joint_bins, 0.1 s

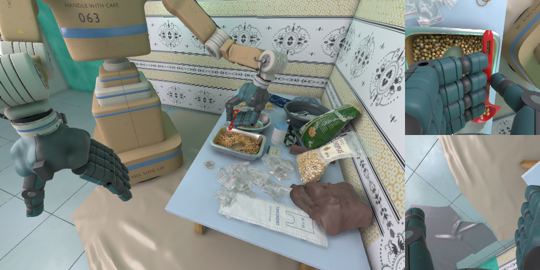R joints 60 6 55 9 -101 -76, 697 -139 218, 1 0 -100, 0 100 0, 156, tips 0 -96 181, 43 93 184, 14 93 184, -14 93 184, -43 93 184. L joints 30 41 71 -127 106 -135, 497 432 156, -22 -25 -94, -65 -68 33, 6, tips 0 43 181, 43 11 166, 14 11 166, -14 11 166, -43 11 166. Torso joints 222. Camera 1057 17 575, -74 32 -59, 40 92 -1

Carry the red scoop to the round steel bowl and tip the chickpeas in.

128 128 128 128 128 128 255 128 128 128 128 128 128 128 128 128 128 128 128 128 128 128 135 120 124 122 130 132 5 128 128 128 128 128 128 128 128 128 128 128 128 128 128 128 128
